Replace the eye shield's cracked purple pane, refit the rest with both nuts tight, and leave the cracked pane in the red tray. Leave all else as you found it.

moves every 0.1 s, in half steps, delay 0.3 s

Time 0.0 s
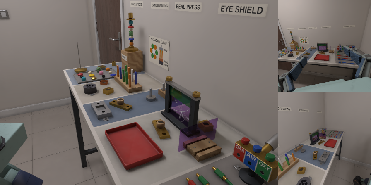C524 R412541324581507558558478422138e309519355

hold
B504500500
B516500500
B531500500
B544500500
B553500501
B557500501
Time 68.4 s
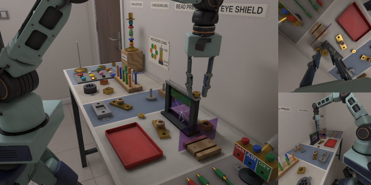C524 R547569410500600500402500518036e464487383

R500500500500618500500
R500500500500618500500e497494516
R500500500500620500500
R501500498500620500500
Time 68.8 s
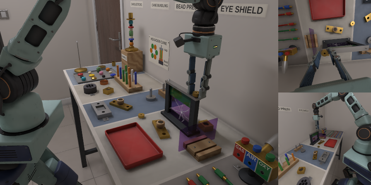C524 R547569410500600500452500588036e463485389

R500500500500620500500
R500498500500620500500
R500500500502618501500
R500500500502618501500
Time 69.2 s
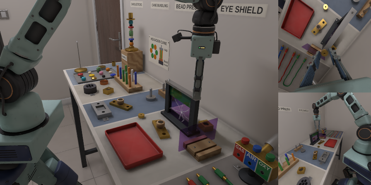C524 R547570410500600500539500592035e462484393

R500500500499612502500
R500500500499570502500
R500502500500524500500
hold
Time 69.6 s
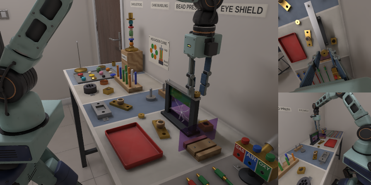C524 R547569410500600501596500528035e461484398

hold
R499500502500494500486
R500500500500482500500
R500500500500444500500
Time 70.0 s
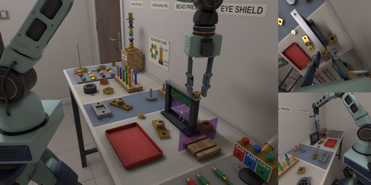C524 R547569410500600501600500507036e461484400

R500500500500404500500
R501500498500386500500
R501500498500382500500e503502471
R501500498501380498500
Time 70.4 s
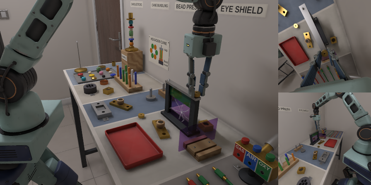C524 R547569410500600501593500536026e461484399

R503500500501380498500
R503500500501380498500
R503500500501382498500
R502500501501380498500
